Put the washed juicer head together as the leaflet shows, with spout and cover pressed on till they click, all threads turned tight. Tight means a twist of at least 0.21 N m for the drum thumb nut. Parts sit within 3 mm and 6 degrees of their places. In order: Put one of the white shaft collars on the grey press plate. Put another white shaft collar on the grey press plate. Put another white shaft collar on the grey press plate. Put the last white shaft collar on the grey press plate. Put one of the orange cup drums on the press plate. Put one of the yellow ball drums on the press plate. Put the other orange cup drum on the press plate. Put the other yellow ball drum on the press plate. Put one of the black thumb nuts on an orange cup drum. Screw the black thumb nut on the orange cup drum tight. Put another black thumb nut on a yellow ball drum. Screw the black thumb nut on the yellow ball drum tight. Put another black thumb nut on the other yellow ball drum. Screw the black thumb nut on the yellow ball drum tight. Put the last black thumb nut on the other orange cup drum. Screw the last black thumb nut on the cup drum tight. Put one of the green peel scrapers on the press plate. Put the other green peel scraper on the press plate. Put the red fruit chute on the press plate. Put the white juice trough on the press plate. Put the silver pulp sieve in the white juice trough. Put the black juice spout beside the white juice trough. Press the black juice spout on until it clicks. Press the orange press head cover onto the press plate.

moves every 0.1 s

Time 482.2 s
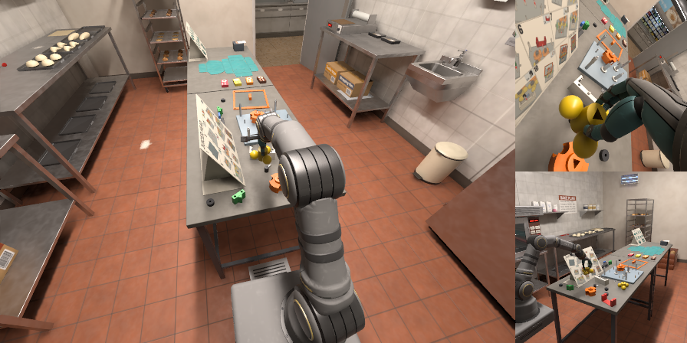C547 R505632402500600500501500600033t513515604i518561605m504561605e520560302 E488547

B500495505
hold
hold
hold
hold
B500499501
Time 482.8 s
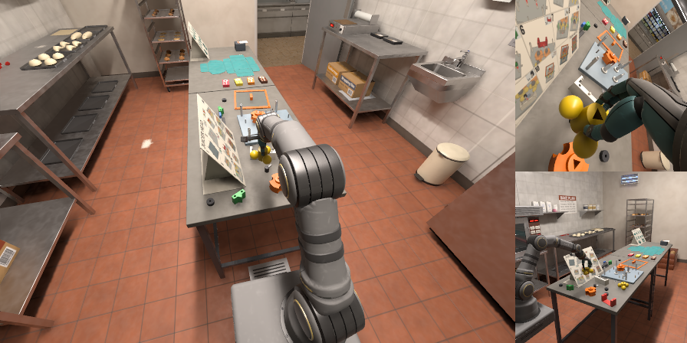C547 R505632402500600500501500600033t513515604i518561605m504561605e521560302 E488547

B500495504
B500490509
B500485513
B499480517
B499476521
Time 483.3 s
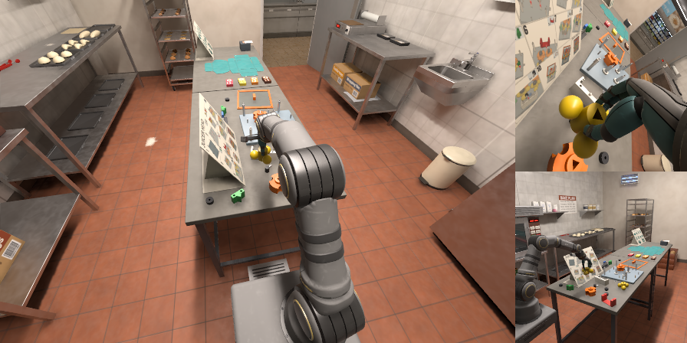C547 R506632402500600500501500600033t513515604i518561605m504561605e521560302 E488547

B500471526
B500466530
B500462534
B500458538
B500454542
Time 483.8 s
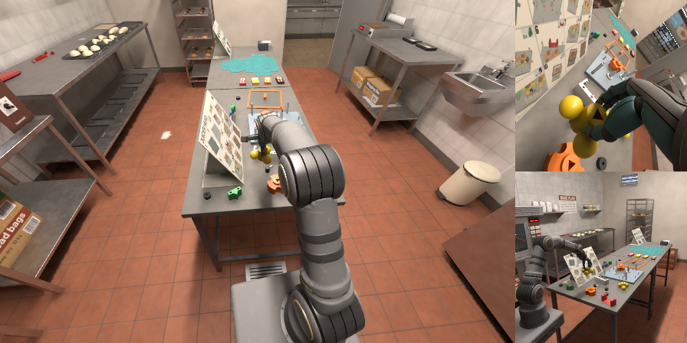C547 R506632402500600500501500600033t513515604i518561605m504561605e521560303 E488547

B500449545
B500446548
B501442551
B501439554
B501436557
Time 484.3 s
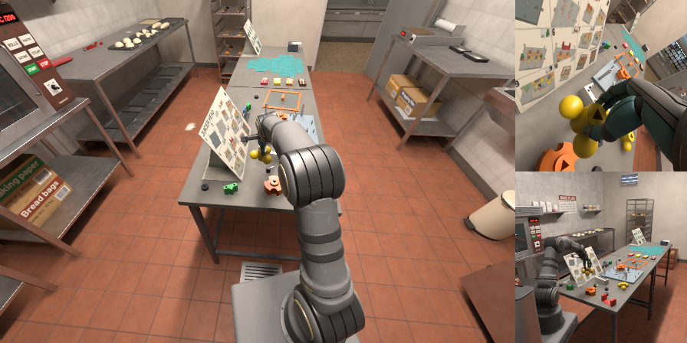C547 R506632402500600500501500600033t513515604i518561605m504561605e521560302 E488547

B501434559
B502431562
B502429564
B502427565
B501425566
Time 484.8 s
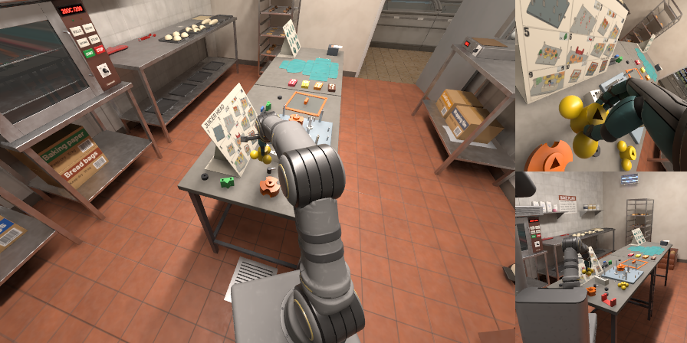C547 R505632402500600500501500600033t513515604i518561605m504561605e521560303 E488547

B502424568
B502423569
B502422569
B502422569
B502422569
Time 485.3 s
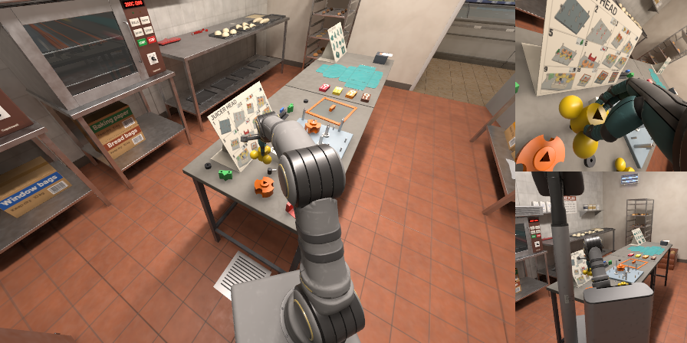C547 R505632402500600500501500600033t513515604i518561605m504561605e521560303 E488547

B502422569
B502423569
B503424568
B502425567
B502426566
